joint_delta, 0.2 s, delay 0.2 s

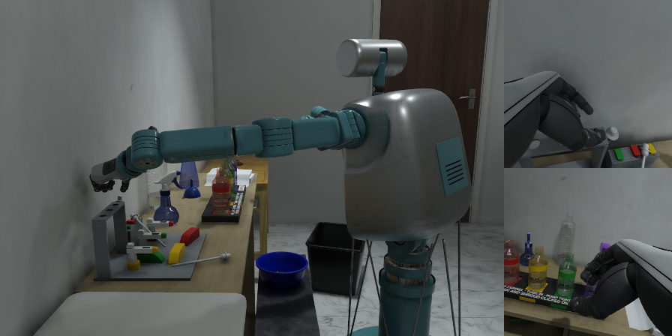R joints 66 26 -46 118 54 -60 47, 515 42 950, -4 64 -77, 82 47 34, 32, tips 15 24 124, 21 70 125, 4 71 125. L joints 82 99 -75 49 147 -49 -4, 435 764 946, 57 -44 -69, -63 -78 -2, 17, tips 15 -24 124, 15 -69 125, 6 -43 74. Torso joints 169. Base. Camera -570 1292 1225, 68 -70 -21, -72 -70 -2

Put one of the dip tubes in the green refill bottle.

Rt500500500i500500500m500500500 L500512469551525545502499t500500500i500500500m500500500 B500500500
